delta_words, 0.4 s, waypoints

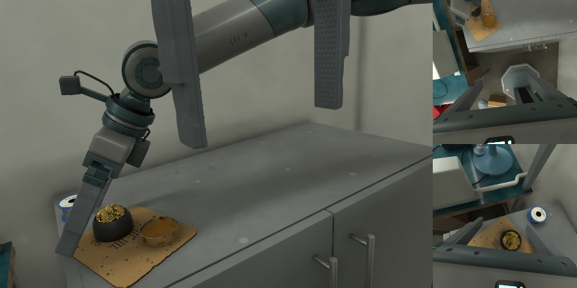R -235 241 413, -54 84 -5, -9 0 100, 124. L 37 54 239, 0 100 0, 86 0 51, 128. Camera 286, -3 32 95, 99 10 0

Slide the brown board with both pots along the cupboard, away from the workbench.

R down 29 tipaway 0 L right 0 tipaway 0
